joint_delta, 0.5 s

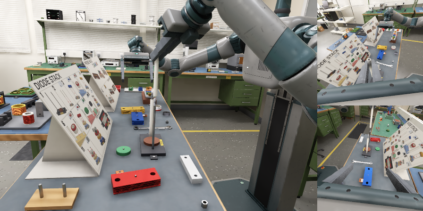R joints 55 38 -34 90 -82 85 -46, 668 -158 195, 7 77 -63, 100 -8 0, 128. L joints 61 45 -28 101 -85 83 -21, 665 203 328, 31 -74 -60, -92 -39 0, 12. Torso joints 682. Camera 820 830 365, -25 -93 -29, -97 24 5

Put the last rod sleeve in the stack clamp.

L484502503504497488491488
